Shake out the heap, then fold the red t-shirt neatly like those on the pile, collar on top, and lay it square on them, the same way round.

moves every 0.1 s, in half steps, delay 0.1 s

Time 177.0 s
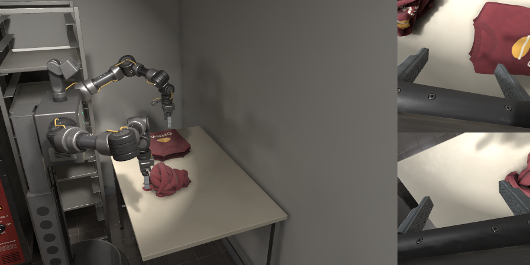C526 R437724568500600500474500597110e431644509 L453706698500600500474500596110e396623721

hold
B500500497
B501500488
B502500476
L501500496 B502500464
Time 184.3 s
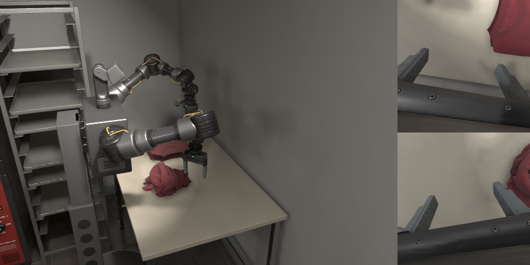C526 R496727589500600499410500543092e506634532 L487705696500600500466500594110e433621721

R492508546502462501500 L464498521
R492510546502462501495e498500547 L464498521
R493510542501464498500 L464498521
R494510540501464498497 L464498521
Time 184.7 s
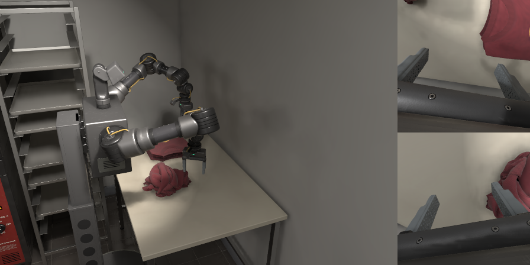C526 R495729597499600500402499520087e507635543 L480704700500600500466500594110e426621727

R494510540500464500500 L464500521
R495510538500464500500 L463500520500498500500e466496521
R495510538500464500500 L462500522
R495510536502464501495 L462498522
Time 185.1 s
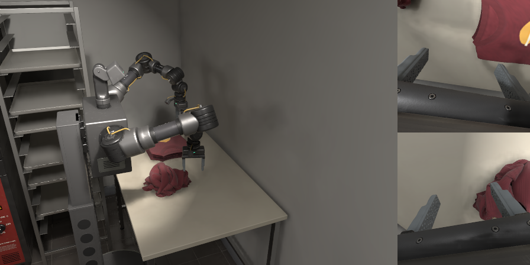C526 R494732607500600499401500489084e506636553 L471704705501600500465500594110e419620732

R494512534502464501500 L462498522e464492514
R494512532500464500500 L462500522e461484511
R495512530500464500500 L458500523e458490514
R496514532500462500497 L454500526
